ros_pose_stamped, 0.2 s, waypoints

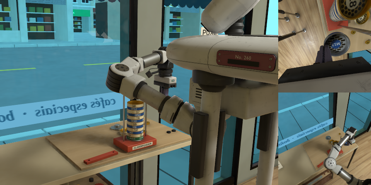R 667 -180 247, 0 0 -100, 100 -1 0, 4. Base. Camera -366 724 583, 79 -58 -21, -59 -81 1
pose: {position: {x: 0.6672, y: -0.1805, z: 0.2468}, orientation: {x: 0.710, y: 0.704, z: 0.001, w: 0.002}}
gripper: {position: 0.0035}
base: {forward: 0.0000, left: 0.0000, turn_left: 0.000}

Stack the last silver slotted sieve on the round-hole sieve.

pose: {position: {x: 0.6703, y: -0.1306, z: 0.2748}, orientation: {x: 0.710, y: 0.704, z: 0.000, w: -0.001}}
gripper: {position: 0.0000}
base: {forward: 0.0002, left: 0.0001, turn_left: 0.000}
